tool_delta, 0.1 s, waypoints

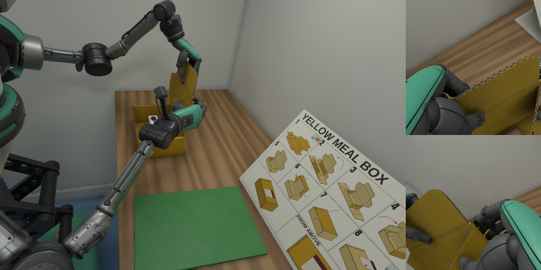R -10 348 660, -20 17 96, 97 -7 22, 41, tips 14 23 123, 21 78 125, 4 80 125, -13 80 122, -28 81 110. L -18 312 750, -9 96 -25, -95 -16 -26, 0, tips 16 -37 123, 20 -49 125, 6 -49 124, -12 -48 121, -28 -49 109. Base. Camera 1350, 8 58 81, 99 -13 0

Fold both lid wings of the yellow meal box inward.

R501509517498500497482t502510499i499492499m500494499r500495500l500496500 L498498510499500499500t502469485i499516492m500507496r501504498l500500500 B500500500
